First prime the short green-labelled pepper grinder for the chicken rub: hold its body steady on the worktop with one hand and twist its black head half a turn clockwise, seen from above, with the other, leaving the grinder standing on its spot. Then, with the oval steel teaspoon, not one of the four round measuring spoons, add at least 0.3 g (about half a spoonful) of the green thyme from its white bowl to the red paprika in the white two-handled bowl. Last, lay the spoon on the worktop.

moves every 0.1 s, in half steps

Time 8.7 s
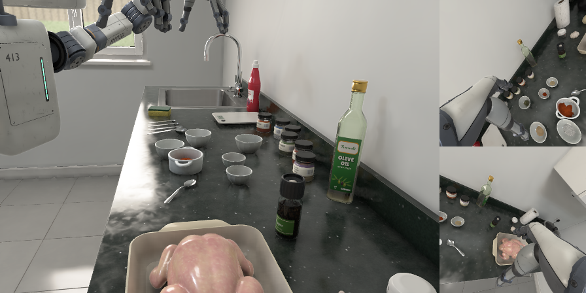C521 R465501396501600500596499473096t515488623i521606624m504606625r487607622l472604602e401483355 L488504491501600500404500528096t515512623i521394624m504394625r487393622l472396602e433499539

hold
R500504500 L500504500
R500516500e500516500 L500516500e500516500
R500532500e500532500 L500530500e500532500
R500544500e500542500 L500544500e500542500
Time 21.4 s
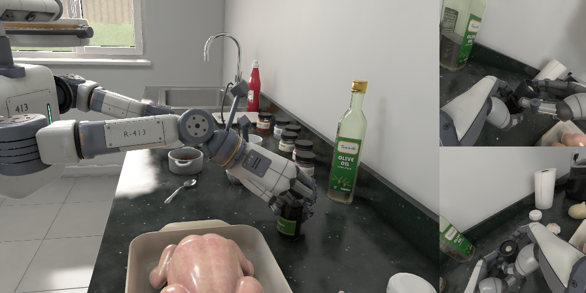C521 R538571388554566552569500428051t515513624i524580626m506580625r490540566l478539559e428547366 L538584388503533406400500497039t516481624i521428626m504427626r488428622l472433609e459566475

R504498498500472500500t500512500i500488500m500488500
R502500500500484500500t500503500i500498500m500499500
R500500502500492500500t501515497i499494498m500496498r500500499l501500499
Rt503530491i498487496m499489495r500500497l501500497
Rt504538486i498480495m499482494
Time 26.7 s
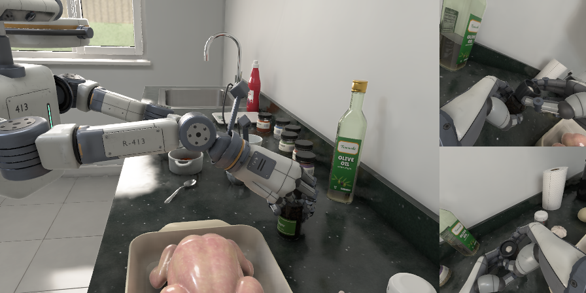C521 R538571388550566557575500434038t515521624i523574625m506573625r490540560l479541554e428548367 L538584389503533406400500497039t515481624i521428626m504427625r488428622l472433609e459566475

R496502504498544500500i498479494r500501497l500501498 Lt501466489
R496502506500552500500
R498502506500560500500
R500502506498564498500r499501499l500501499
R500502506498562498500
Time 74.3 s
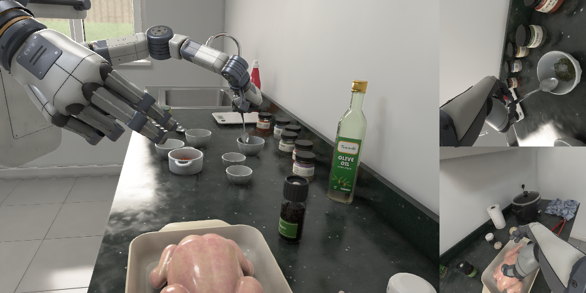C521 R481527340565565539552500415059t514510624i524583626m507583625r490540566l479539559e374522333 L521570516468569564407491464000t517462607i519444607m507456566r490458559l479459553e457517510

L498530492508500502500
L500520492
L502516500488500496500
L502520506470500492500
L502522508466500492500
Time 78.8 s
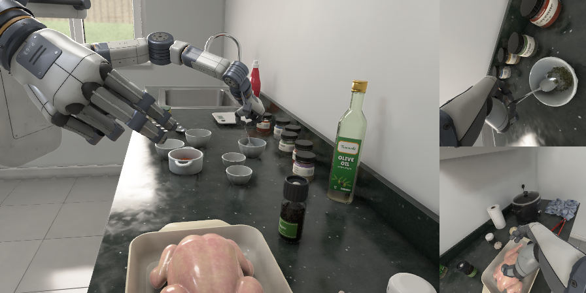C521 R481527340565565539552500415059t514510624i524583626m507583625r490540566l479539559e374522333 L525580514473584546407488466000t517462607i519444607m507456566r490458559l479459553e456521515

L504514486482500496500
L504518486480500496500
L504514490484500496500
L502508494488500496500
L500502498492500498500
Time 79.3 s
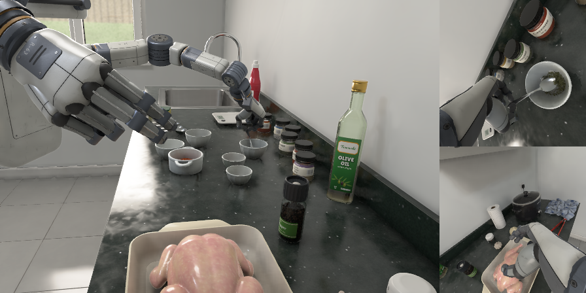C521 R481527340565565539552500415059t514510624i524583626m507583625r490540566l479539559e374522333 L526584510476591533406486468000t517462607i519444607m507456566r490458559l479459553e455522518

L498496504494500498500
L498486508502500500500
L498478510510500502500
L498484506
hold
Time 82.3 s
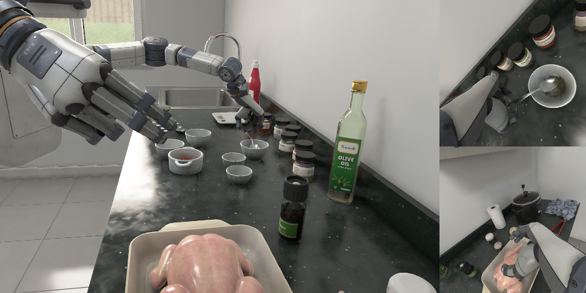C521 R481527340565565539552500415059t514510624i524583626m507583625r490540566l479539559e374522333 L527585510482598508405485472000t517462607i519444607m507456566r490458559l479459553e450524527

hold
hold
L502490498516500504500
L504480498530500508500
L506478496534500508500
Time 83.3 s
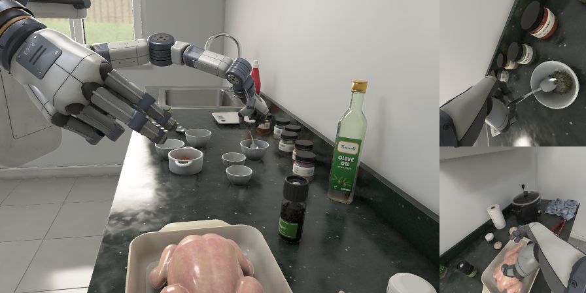C521 R481527340565565539552500415059t514510624i524583626m507583625r490540566l479539559e374522333 L527580510473586543407487466000t517462607i519444607m507456566r490458559l479459553e458522511

L502510492496500498500
L502514494486500496500
L502514492484500496500
L502510492486500496500
L502506494490500496500
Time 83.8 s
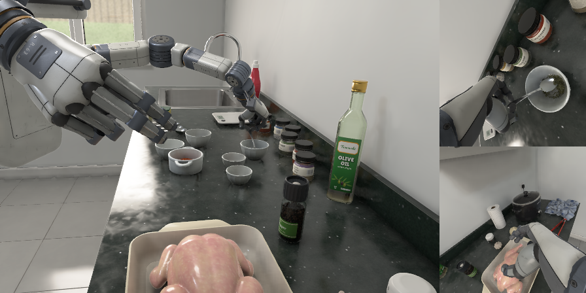C521 R481527340565565539552500415059t514510624i524583626m507583625r490540566l479539559e374522333 L528583507475590536406487468000t517462607i519444607m507456566r490458559l479459553e457523513

L502504498492500498500
L500504502490500498500
L498502506486500496500
L496494508
L496486508
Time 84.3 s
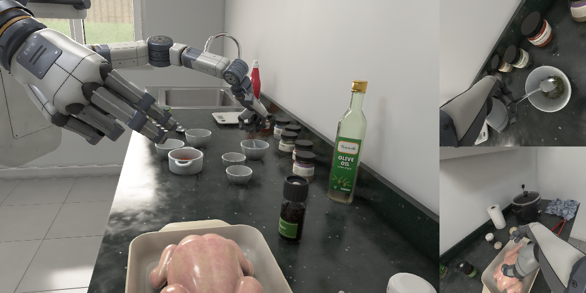C521 R481527340565565539552500415059t514510624i524583626m507583625r490540566l479539559e374522333 L528583508478594526406486469000t517462607i519444607m507456566r490458559l479459553e455523518

L498490504498500500500
hold
hold
hold
hold
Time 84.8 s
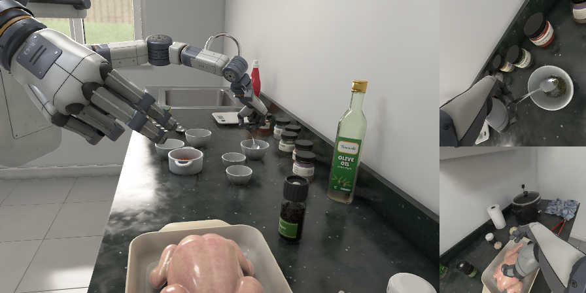C521 R481527340565565539552500415059t514510624i524583626m507583625r490540566l479539559e374522333 L528582508478594525406486469000t517462607i519444607m507456566r490458559l479459553e455523519

hold
hold
L498494504510500504500
L498490506520500506500
L500490502526500506500
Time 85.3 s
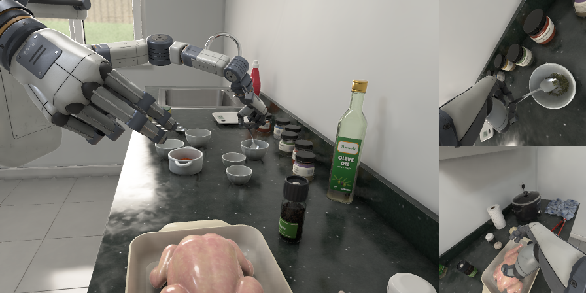C521 R481527340565565539552500415059t514510624i524583626m507583625r490540566l479539559e374522333 L527581509475592532406486468000t517462607i519444607m507456566r490458559l479459553e456522516

L502492500524500506500
L502496496516500504500
L502502492508500502500
L502510492496500498500
L502514492488500496500
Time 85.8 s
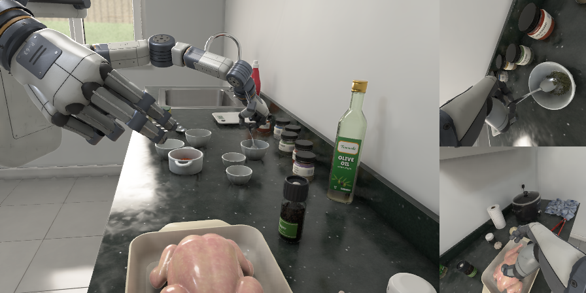C521 R481527340565565539552500415059t514510624i524583626m507583625r490540566l479539559e374522333 L528581508473587542407488467000t517462607i519444607m507456566r490458559l479459553e458522511

L502512494484500496500
L502508494486500496500
L500508494488500496500
L500508496488500498500
L500506498488500498500
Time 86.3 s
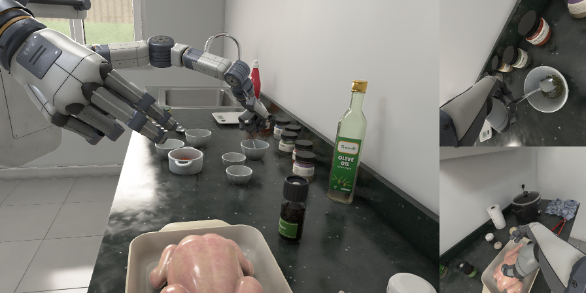C521 R481527340565565539552500415059t514510624i524583626m507583625r490540566l479539559e374522333 L528584506476592531406486468000t517462607i519444607m507456566r490458559l479459553e457523515

L500506500486500496500
L500506502482500494500
L500504502482500496500
L500504502482500496500
L498506504482500496500
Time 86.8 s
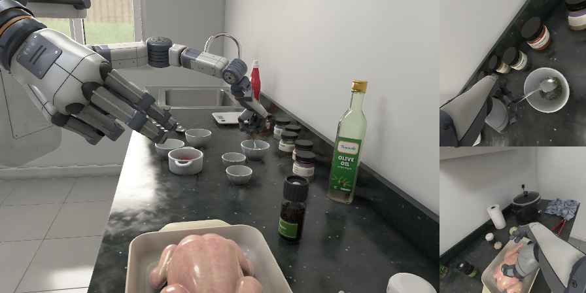C521 R481527340565565539552500415059t514510624i524583626m507583625r490540566l479539559e374522333 L528585506479596518406485470000t517462607i519444607m507456566r490458559l479459553e454524521

L496504510484500496500
L494500516486500496500
L494498512
L498498504498500498500
hold
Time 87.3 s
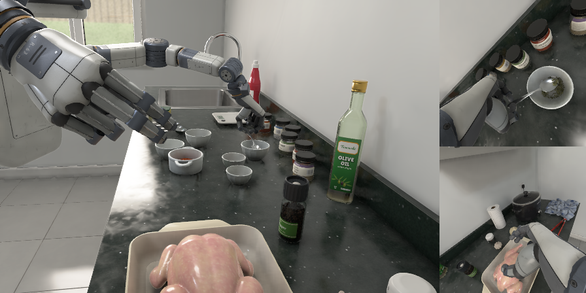C521 R481527340565565539552500415059t514510624i524583626m507583625r490540566l479539559e374522333 L527585508482598507405485472000t517462607i519444607m507456566r490458559l479459553e451525526

hold
hold
hold
hold
L504492504516500504500
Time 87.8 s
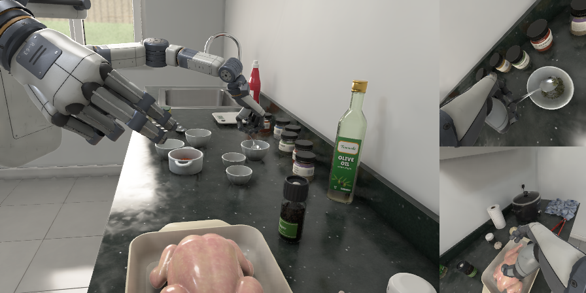C521 R481527340565565539552500415059t514510624i524583626m507583625r490540566l479539559e374522333 L527585508482598507405485472000t517462607i519444607m507456566r490458559l479459553e451525526

L508484508532500510500
L510480506536500510500
L510480502536500510500
L510480496536500510500
L508482490534502508500
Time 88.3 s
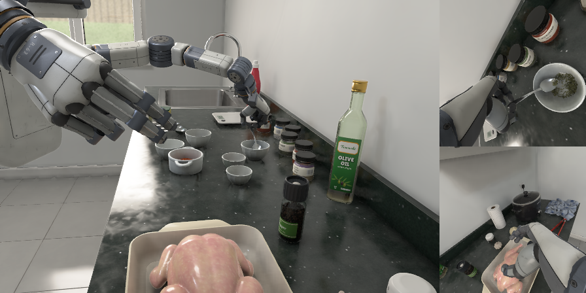C521 R481527340565565539552500415059t514510624i524583626m507583625r490540566l479539559e374522333 L530580510474589537407487467000t517462607i519444607m507456566r490458559l479459553e457523512

L504494492522502506500
L502508496508500502500
L500518496492500498500
L498520494482500494500
L498518492478500494500e490498528
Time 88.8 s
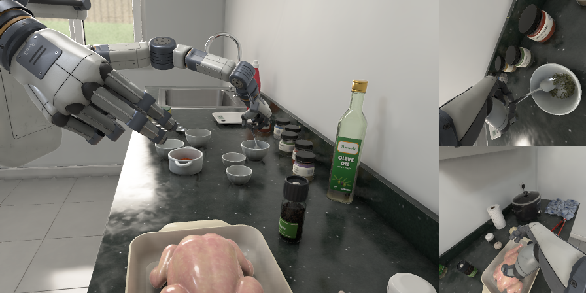C521 R481527340565565539552500415059t514510624i524583626m507583625r490540566l479539559e374522333 L530582508474588540406487467000t517462607i519444607m507456566r490458559l479459553e458524510

L500516490480500494500e492494520
L500512492484500496500e492500518
L498510494488500498500
L498502498492500498500
L500496498494500498500
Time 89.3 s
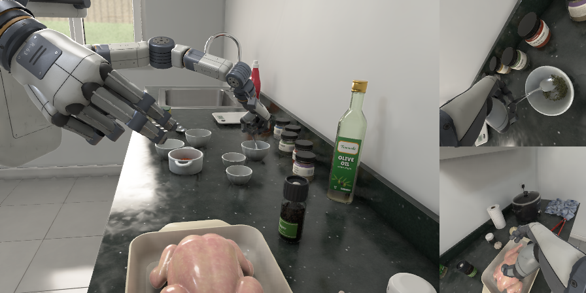C521 R481527340565565539552500415059t514510624i524583626m507583625r490540566l479539559e374522333 L530585506477593528406486469000t517462606i519444607m507456566r490458559l479459553e457524514

L502496500488500496500
L500500504486500496500
L494494508
L490484510502500502500
L492486506
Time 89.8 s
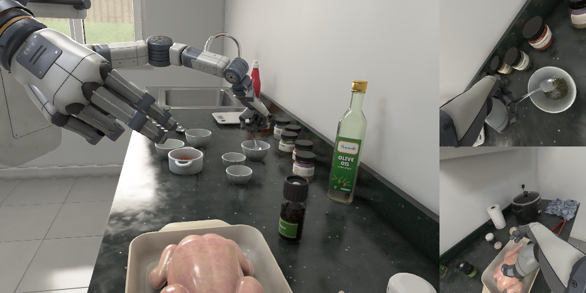C521 R481527340565565539552500415059t514510624i524583626m507583625r490540566l479539559e374522333 L529584507479595521406486470000t517462606i519444607m507456566r490458559l479459553e455523518

L498496504
hold
hold
hold
hold
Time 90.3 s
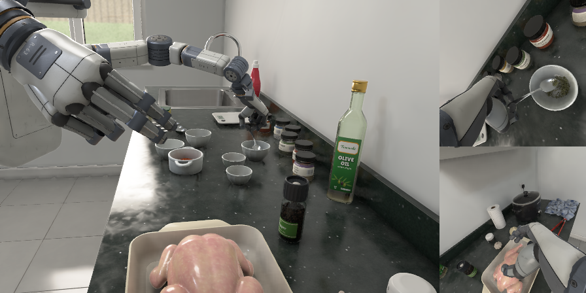C521 R481527340565565539552500415059t514510624i524583626m507583625r490540566l479539559e374522333 L529582508478595523406485470000t517462606i519444607m507456566r490458559l479459553e455523519

hold
L492490498516500504500
L484482496532500508500
L484480494538500510500
L488484494538500510500
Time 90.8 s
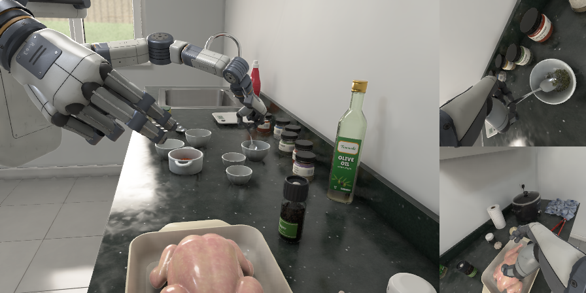C521 R481527340565565539552500415059t514510624i524583626m507583625r490540566l479539559e374522333 L526580508474588540406487467000t517462606i519444607m507456566r490458559l479459553e457521514

L496496492526500506500
L500510492
L502520496492500498500
L502524498478500494500
L502522494472500494500t502497498m500500501l500500501
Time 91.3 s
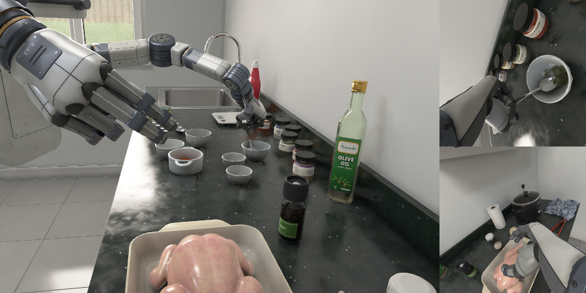C521 R481527340565565539552500415059t514510624i524583626m507583625r490540566l479539559e374522333 L526582506473586543406488467000t517462606i519444607m507456566r490458559l479459553e458522511

L504520490474500494500
L504516490482500494500
L504510494488500496500
L502502498492500498500
L500496502492500498500
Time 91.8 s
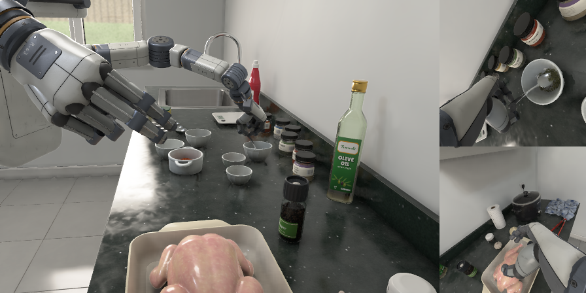C521 R481527340565565539552500415059t514510624i524583626m507583625r490540566l479539559e374522333 L527585504477593529406486469000t519462606i519444607m507456567r490458559l478459554e456523516

L498494504490500498500
L498494506488500498500
L500490510
L500484514500500500500
L500488508
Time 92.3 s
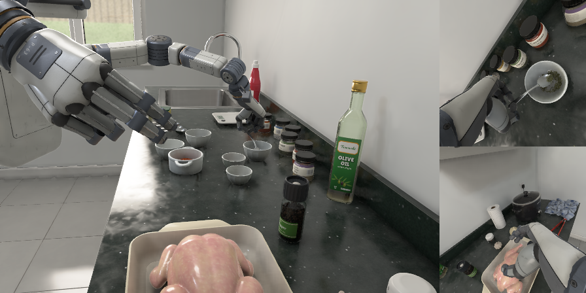C521 R481527340565565539552500415059t514510624i524583626m507583625r490540566l479539559e374522333 L526583506478595523406485470000t519462606i519444607m507456567r490458559l478459554e454523520

hold
hold
Lt499497499
L500500500
hold
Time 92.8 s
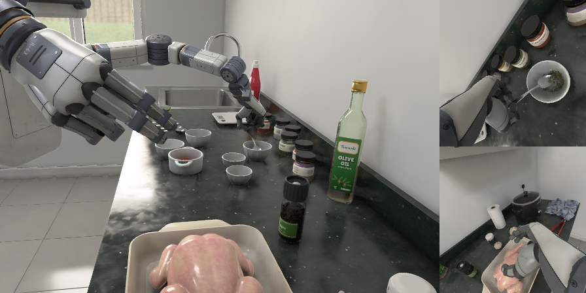C521 R481527340565565539552500415059t514510624i524583626m507583625r490540566l479539559e374522333 L526582506478595523406485470000t519462607i519444607m507456567r490458559l478459554e454522520

hold
Lt500496498i501504498
Lt500495497i501505497m500499499r500500499l500500499
hold
Lt499494497i501506497m500499498r500499498l500499498
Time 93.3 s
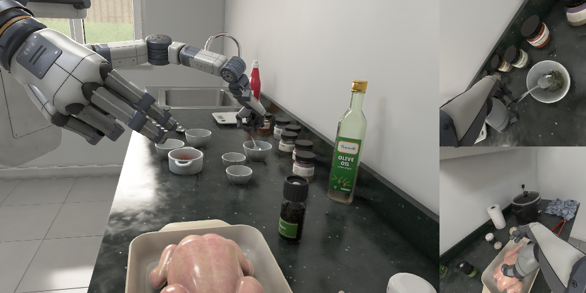C521 R481527340565565539552500415059t514510624i524583626m507583625r490540566l479539559e374522333 L526582506478595523406485470000t519462607i519444607m507456566r490458559l478459554e454522520

Lm500500497r500499498l500499498
hold
hold
hold
Lm500499499r500499499l501500499
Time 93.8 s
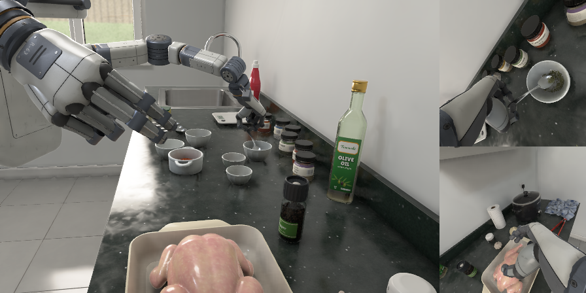C521 R481527340565565539552500415059t514510624i524583626m507583625r490540566l479539559e374522333 L526582506478595523406485470000t518462607i519444607m507456563r490457557l478458552e454522520

hold
hold
L502496504494502498500
L504490506488504498500
L504484510480506496500
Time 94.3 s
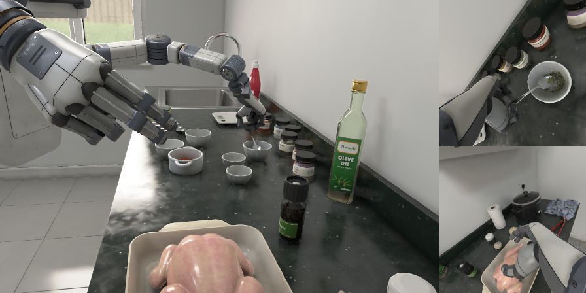C521 R481527340565565539552500415059t514510624i524583626m507583625r490540566l479539559e374522333 L527582507479596519405485472000t518462607i519444607m507455562r490457556l479458551e453522522

L500480510472510496500
L484480504474514496500
L466484494482518496500
L446490481490522498500
L430494471496522502500
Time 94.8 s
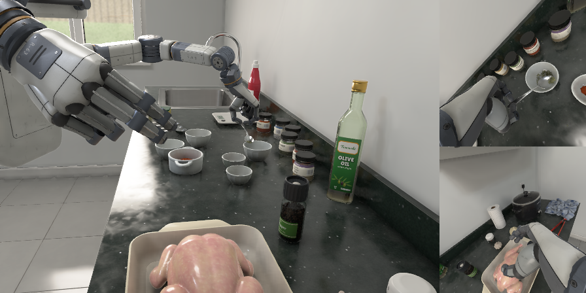C521 R481527340565565539552500415059t514510624i524583626m507583625r490540566l479539559e374522333 L520577505484599504402484489000t518462607i519444607m507455562r490457556l479458551e444523534

L424496467500522502500
L420498465500524502500
L420496465500524502500
L422496467500524502500
L424498469500522502500
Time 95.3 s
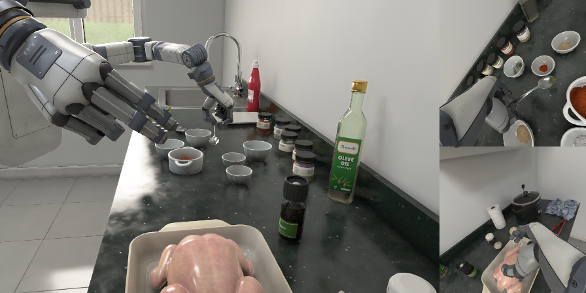C521 R481527340565565539552500415059t514510624i524583626m507583625r490540566l479539559e374522333 L499576496485599508402484511000t518462607i519444607m507455562r490457556l479458551e433525544

L430498471500520502500
L448498477500516500500
L466498484500510502500
L484500494500506502500
L496500498
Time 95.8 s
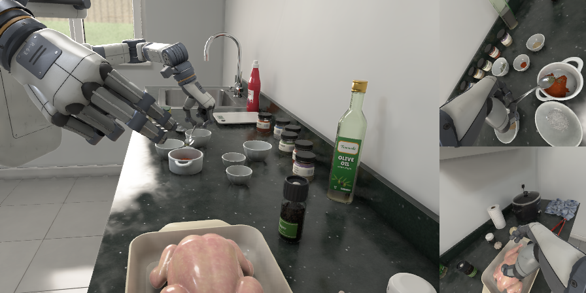C521 R481527340565565539552500415059t514510624i524583626m507583625r490540566l479539559e374522333 L486576491486598510404484524000t518462607i519444607m507455562r490457556l479458551e428526547

hold
hold
hold
hold
L500496496508500498500
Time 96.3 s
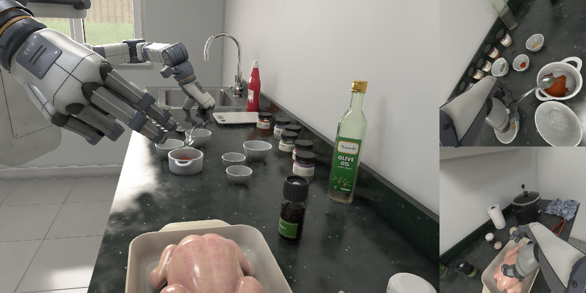C521 R481527340565565539552500415059t514510624i524583626m507583625r490540566l479539559e374522333 L486576491486598510404483524000t518462607i519444607m507455562r490457556l479458551e428526547

L498492490520500496500e526480482
L498484482536500494500
L498478476550500491500
L494478468560500489500
L494476462562500487500
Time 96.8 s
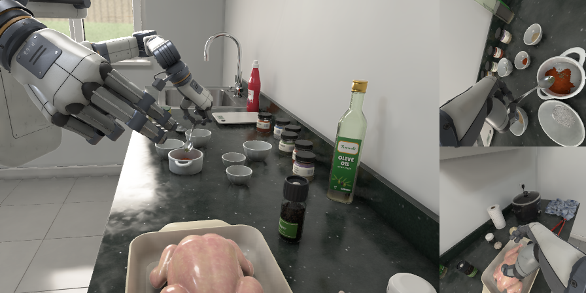C521 R481527340565565539552500415059t514510624i524583626m507583625r490540566l479539559e374522333 L485571487492589545403482517000t518462607i519444607m507455562r490457556l479458551e443518534

L493478456560500487500e573452381
L493482456556500489500e555446373
L491482456552502491500e536448368
L491484456550502491500e522458366
L491486456548500491500e508466366
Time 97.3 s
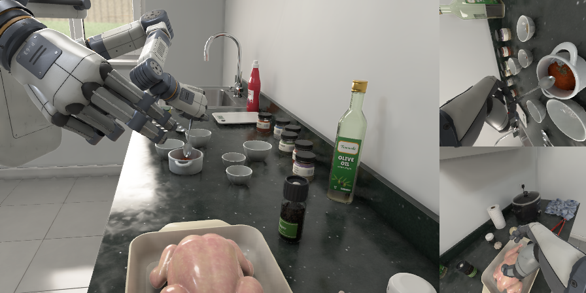C521 R481527340565565539552500415059t514510624i524583626m507583625r490540566l479539559e374521333 L483565477500555584401486509000t518462607i519444607m507455562r490457556l479458551e456505500

L492486458546500491500e497474372
L494488466536502494500t500496498i501503498m500501501e493492402
L496492476524502496500m500501502r500501501l500501502e493502436
L498492494506500498500m500501503r500501502
L502488512488500502500
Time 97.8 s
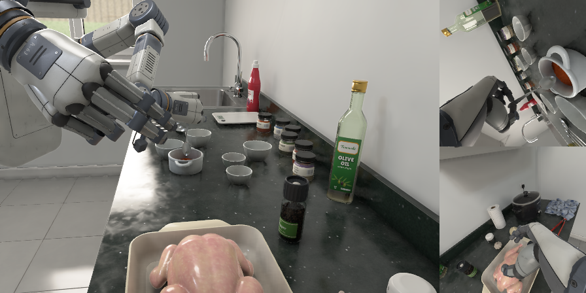C521 R481527340565565539552500415059t514510624i524583626m507583625r490540566l479539559e374522333 L482561470502529596401489505000t518462607i519444607m507456564r490457557l478459552e455501478

L508482530470500506500
L515478544456498509500m500500502r500501501l501500501
L529482554452494507500
L547490557452490505500
L565500557462484502500
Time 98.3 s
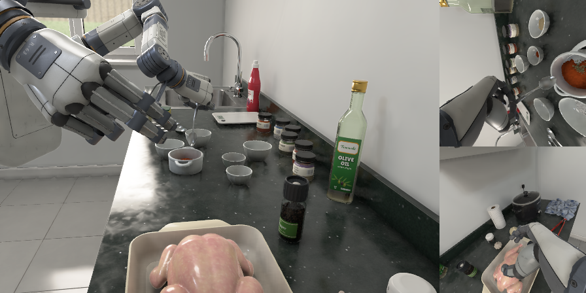C521 R481527340565565539552500415059t514510624i524583626m507583625r490540566l479539559e374522333 L489558481496563578401486506000t518462607i519444607m507456567r490459559l479459553e451497506

L579508559470478500500
L589514559476476500500
L593518559478476500500e512544522
L593518559478474498500e516546510
L591518559478474498500
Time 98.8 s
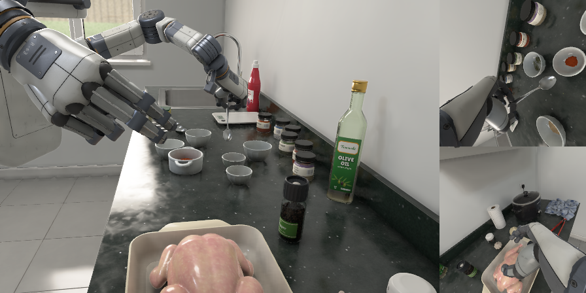C521 R481527340565565539552500415059t514510624i524583626m507583625r490540566l479539559e374522333 L512562497480580557402484487000t518462607i519444607m507456567r490459559l479459553e452506515

L581516551480478498500
L568514541484482498500
L550510529490488498500
L530506514494494498500
L514504504
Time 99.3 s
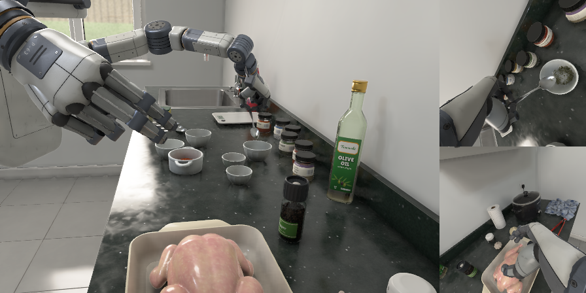C521 R481527340565565539552500415059t514510624i524583626m507583625r490540566l479539559e374522333 L528565507472586542405482474000t518462607i519444607m507456567r490459559l479459553e456513510

L506500500
L502500500500500498500
hold
hold
hold
